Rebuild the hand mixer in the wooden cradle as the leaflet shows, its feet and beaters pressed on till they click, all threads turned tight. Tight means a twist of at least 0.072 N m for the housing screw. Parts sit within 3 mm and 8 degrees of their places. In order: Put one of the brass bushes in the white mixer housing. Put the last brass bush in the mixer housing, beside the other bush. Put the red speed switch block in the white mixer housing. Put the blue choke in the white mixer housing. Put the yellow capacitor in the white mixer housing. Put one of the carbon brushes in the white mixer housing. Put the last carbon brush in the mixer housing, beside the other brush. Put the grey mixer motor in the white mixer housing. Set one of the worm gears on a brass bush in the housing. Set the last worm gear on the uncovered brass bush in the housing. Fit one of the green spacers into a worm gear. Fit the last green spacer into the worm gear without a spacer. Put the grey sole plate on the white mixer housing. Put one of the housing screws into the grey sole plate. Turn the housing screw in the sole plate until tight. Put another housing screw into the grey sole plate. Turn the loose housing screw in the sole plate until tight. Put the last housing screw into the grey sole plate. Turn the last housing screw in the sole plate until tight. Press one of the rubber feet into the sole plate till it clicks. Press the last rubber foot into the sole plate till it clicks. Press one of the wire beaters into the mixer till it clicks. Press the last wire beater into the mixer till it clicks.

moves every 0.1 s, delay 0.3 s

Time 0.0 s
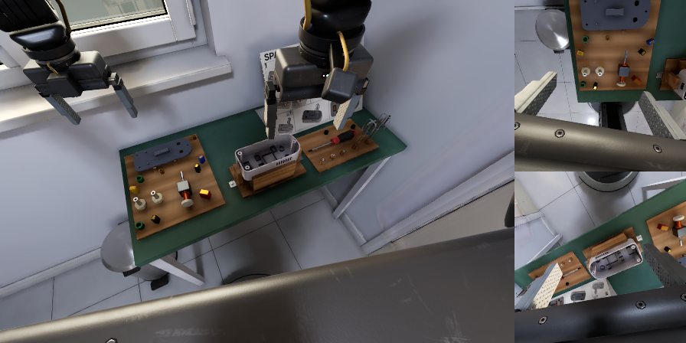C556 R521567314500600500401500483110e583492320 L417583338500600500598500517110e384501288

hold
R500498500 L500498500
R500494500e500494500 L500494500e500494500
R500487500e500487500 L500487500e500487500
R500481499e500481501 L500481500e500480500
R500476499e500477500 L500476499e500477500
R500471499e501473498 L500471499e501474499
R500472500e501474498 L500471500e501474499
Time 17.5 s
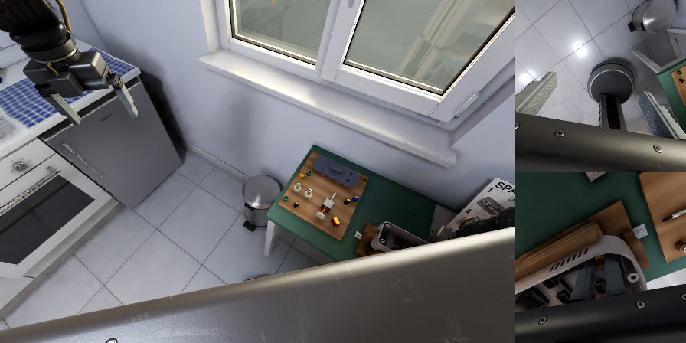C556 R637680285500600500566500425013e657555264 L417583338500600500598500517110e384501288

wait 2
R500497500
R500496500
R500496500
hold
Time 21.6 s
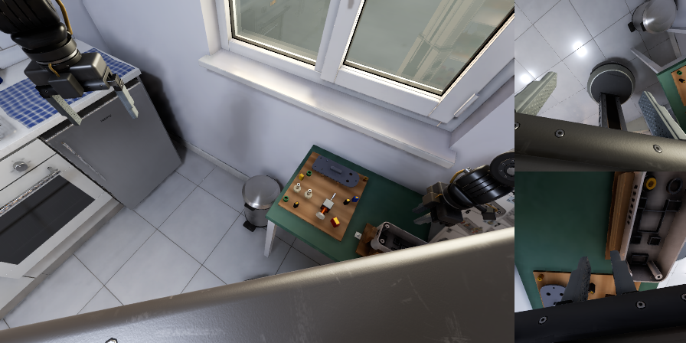C556 R627664315492600504458500409028e655555271 L417584338500600500598500517110e384502288

R488499540503543502500
R488499540504542502500
R488499540504543501500
R489500540504543501500
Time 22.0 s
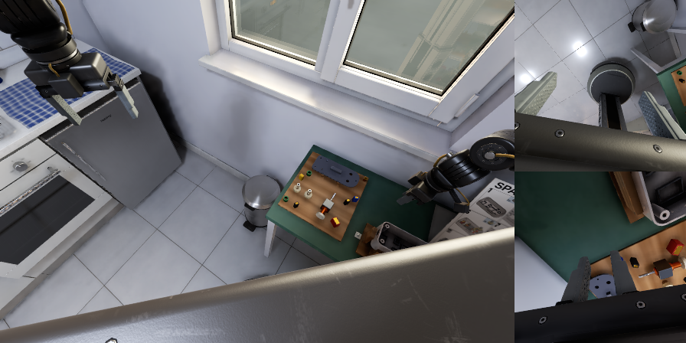C556 R622664331493599512415500448028e652558279 L417584338500600500598500517110e383502288

R488500540504543501500e483508533
R489500540504543500500
R490501539504542499500
R493512534503536499500
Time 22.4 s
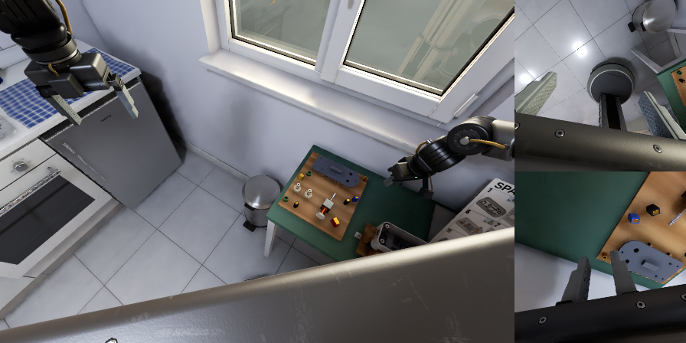C556 R617663347500598519400500503028e647562291 L417583338500600500598500517110e383501288

R496525529502528499500
R501537521501517499500
R504541514
R506536507
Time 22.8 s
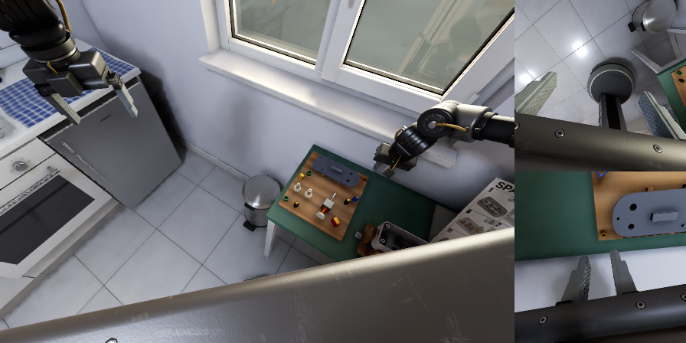C556 R615667361511597520414500550028e637568304 L417583338500600500598500517110e384501287

R504524504
R502511501
hold
R500500499500500500500
